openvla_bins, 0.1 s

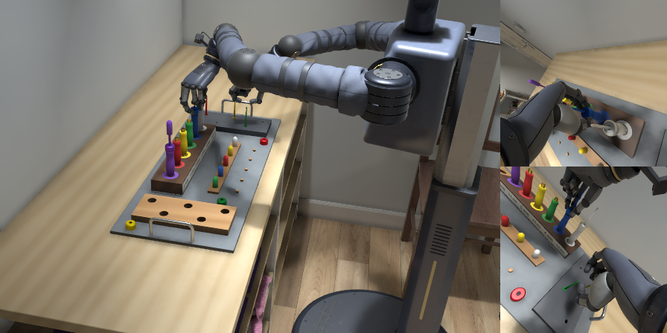R -16 -194 1849, -18 86 48, -98 -11 -17, 12, tips 18 27 106, 17 66 108, 7 43 74, -10 40 66, -21 40 59. L -159 -169 1713, -2 88 48, 73 -31 60, 17, tips 16 -31 124, 24 -63 126, 7 -63 125, -9 -40 64, -21 -39 58. Base. Camera 854, 5 -87 -50

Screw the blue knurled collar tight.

128 128 128 128 128 128 34 128 128 128 128 128 128 128 128 128 128 128 128 128 128 128 127 128 128 126 165 149 6 128 127 128 128 128 128 128 128 128 128 128 127 128 127 127 128 128 128
